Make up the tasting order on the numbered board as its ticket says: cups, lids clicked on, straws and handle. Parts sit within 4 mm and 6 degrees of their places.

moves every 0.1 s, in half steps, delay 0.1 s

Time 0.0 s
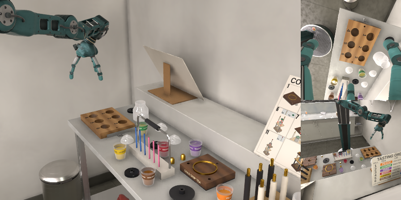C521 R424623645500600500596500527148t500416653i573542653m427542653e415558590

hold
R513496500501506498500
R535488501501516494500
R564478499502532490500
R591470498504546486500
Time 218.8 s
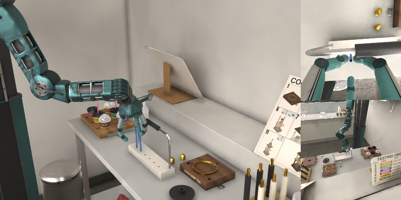C521 R483659560522597511495512401040t500486652i513507652m452528652e404601543

Ri497499500
hold
Rt500502500i497498500
Rt500503499
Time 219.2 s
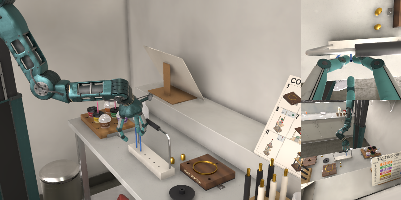C521 R483659560522597511495512401037t500489653i511506653m452528652e404601543

Rt500504499
Ri497498499
R500498500i496498498
R500480500i495497498
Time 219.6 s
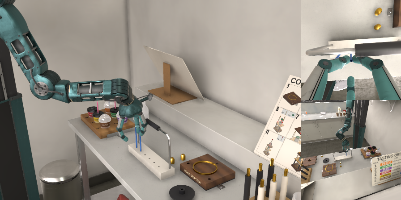C521 R483659560522597511495512401036t500490653i511506653m452528652e404601543

R499462502
R496460500
R489470504
R469478510500494500500
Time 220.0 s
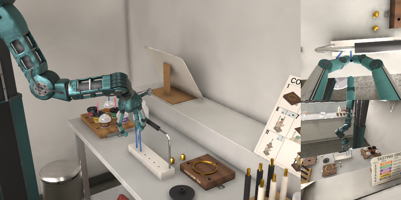C521 R482653560522597511495512401035t500490653i510506654m452528652e403601543

R444482520500488500500
R420482534500482500500
R403482548502478501500
R397482560502474501500
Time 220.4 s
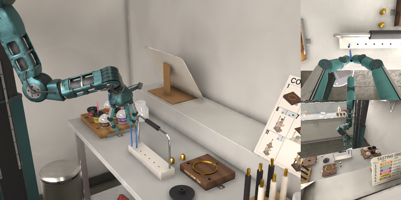C521 R474649563522597512501512401035t500490653i510506654m452528652e394604544

R401482571499470502500
R411484582499468502500
R420486591502468501500
R430486600502466501500
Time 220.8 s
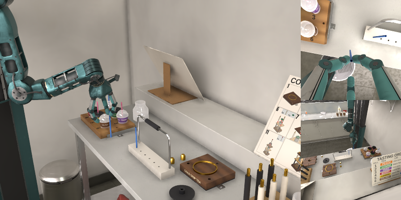C521 R449644580518597516524511404035t500490653i510506654m452528652e380606547

R438486606501466503500
R449488611501466503500
R455488616502464501500
R462488619502466501500
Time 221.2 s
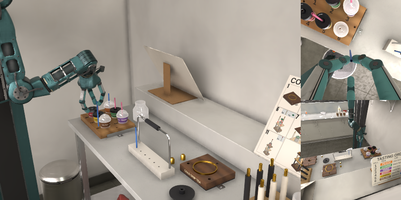C521 R435641602513597520547511413035t500490653i510506654m452528652e379606549

R468488622502468501500
R472490623502468501500
R472492622502470501500
R475496616504474502500
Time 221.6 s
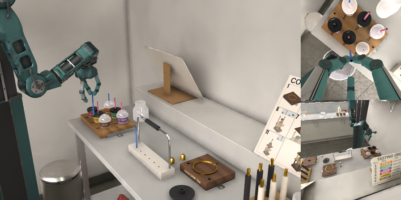C521 R427639628508597522567511427035t500490653i510506654m452528652e388604560

R480500605504478502500
R485500581502484501500
R490502555502490501500
R496502527
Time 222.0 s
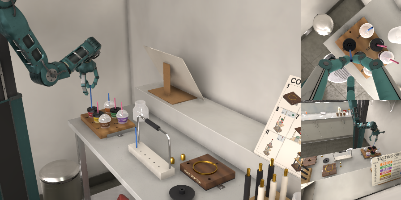C521 R422639650504597523578512439035t500490653i510506654m452528652e395599574

hold
hold
hold
hold
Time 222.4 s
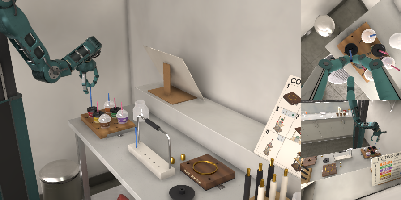C521 R422639653503597524580512441035t500490653i510506654m452528652e396598577

hold
R499504502498500495500
R499506502498500490500
hold
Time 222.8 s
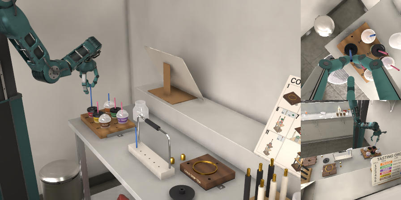C521 R422639653504597524580511440035t500490653i510506654m452528652e395598577

hold
hold
R501504498
R501506498
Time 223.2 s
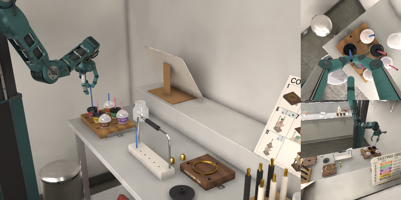C521 R422640653507597523580508441035t500490653i510506654m452528652e395598577

R501508498
R500512500
R498524499
R498536499
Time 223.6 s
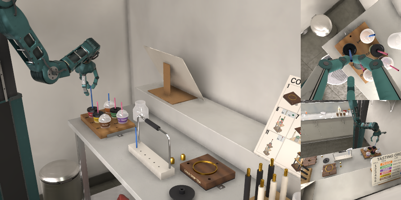C521 R422642653507597523580508440035t500490653i510506654m452528652e394598576

R500550500
R502558501
R500550500
R500536500500500500500
